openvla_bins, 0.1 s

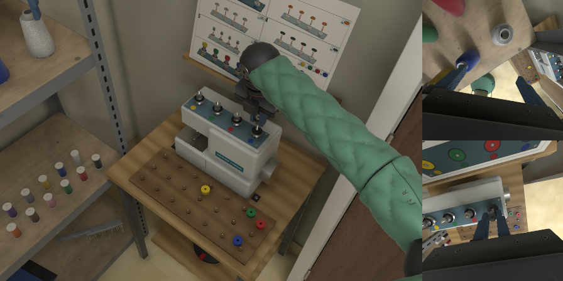R 121 -55 981, 8 52 85, 79 48 -37, 17. L -421 -262 785, -2 63 78, 100 -4 6, 110. Camera 1715, 2 -63 -78

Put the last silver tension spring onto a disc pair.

128 128 128 128 128 128 24 128 128 127 128 128 128 255
